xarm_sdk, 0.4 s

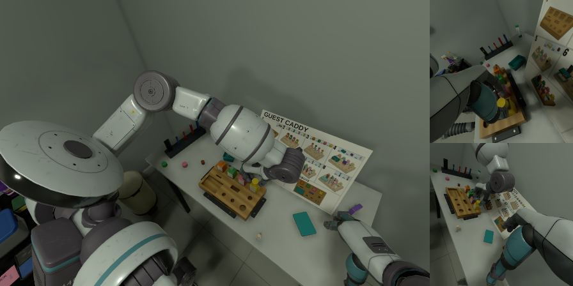R 453 -566 1064, 0 1 -100, 83 56 0, 119, tips 21 -14 152, 30 130 154, 6 130 155. L 589 -246 910, 0 0 -100, 6 -100 0, 27, tips 21 -34 153, 34 -81 155, 9 -81 155. Camera 221 -454 1634, 45 50 -74, 63 -76 -13
right.set_servo_cartesian([453.0, -566.1, 1064.5, 179.9, -0.4, 123.8])
right.set_gripper_position(850)
right.move_thumb(21.3, -13.6, 151.9)
right.move_index(29.9, 129.6, 153.6)
right.move_middle(5.8, 130.3, 154.5)
left.set_servo_cartesian([589.1, -246.0, 909.9, 179.7, -0.1, 3.4])
left.set_gripper_position(192)
left.move_thumb(21.5, -34.0, 153.0)
left.move_index(33.9, -81.4, 154.6)
left.move_middle(9.1, -81.3, 154.5)

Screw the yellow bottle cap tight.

right.set_servo_cartesian([453.4, -565.8, 1064.3, 180.0, -0.4, 123.8])
right.move_thumb(21.2, -13.5, 151.9)
right.move_index(30.0, 129.5, 153.6)
left.set_servo_cartesian([589.9, -245.9, 906.6, 179.7, -0.1, 2.9])
left.set_gripper_position(48)
left.move_thumb(22.4, -41.7, 151.4)
left.move_index(33.1, -75.8, 153.9)
left.move_middle(9.1, -76.3, 152.7)
